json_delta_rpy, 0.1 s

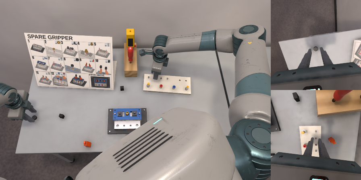R 593 -264 51, 0 0 -100, 85 -53 0, 21. L 570 407 36, 0 0 -100, 96 -29 0, 39. Base. Camera 72 36 1053, 42 -15 -90, -31 -95 1

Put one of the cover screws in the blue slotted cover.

{"right": {"position": {"x": -0.1, "y": -0.2, "z": -2.9}}}
